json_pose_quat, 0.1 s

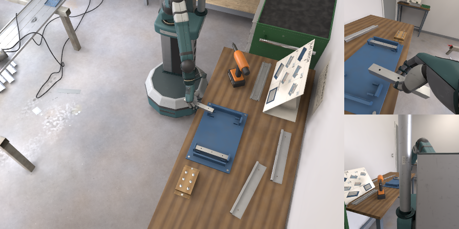R 649 338 112, -6 49 -87, 96 -21 -19, 20, tips 15 27 124, 24 61 126, 7 62 125. Base. Camera 1589 519 1542, -50 -18 -85, -29 96 -3
{"arm": {"position": [0.649, 0.338, 0.112], "rotation": [0.223, -0.768, -0.586, -0.130], "gripper": 0.020, "thumb": [0.015, 0.027, 0.124], "index": [0.024, 0.061, 0.126], "middle": [0.007, 0.062, 0.125]}, "base": [0.000, 0.000, 0.000]}

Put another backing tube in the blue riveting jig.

{"arm": {"position": [0.650, 0.392, 0.114], "rotation": [0.233, -0.751, -0.605, -0.128], "gripper": 0.005, "thumb": [0.017, 0.050, 0.117], "index": [0.022, 0.050, 0.122], "middle": [0.006, 0.052, 0.121]}}
